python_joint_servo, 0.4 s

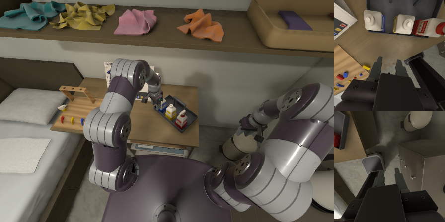R joints 33 -3 51 97 0 35 -33, 329 -360 282, 0 0 -100, 0 -100 0, 31. L joints -7 32 31 78 0 39 -36, 494 132 231, -1 0 -100, -69 -72 0, 40. Torso joints 826. Base. Camera 12 7 909, 55 6 -84, 11 -99 0
right.servo_j([0.567, -0.050, 0.893, 1.686, 0.001, 0.616, -0.572])
right.gripper.move(0.031)
left.servo_j([-0.130, 0.564, 0.537, 1.366, -0.003, 0.682, -0.631])
left.gripper.move(0.040)
torso.move(0.826)
base.move(0.000, 0.000, 0.000)

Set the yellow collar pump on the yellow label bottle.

right.servo_j([0.559, -0.057, 0.893, 1.692, -0.002, 0.614, -0.561])
left.servo_j([-0.124, 0.564, 0.538, 1.367, -0.001, 0.680, -0.638])
base.move(0.000, 0.016, 0.000)
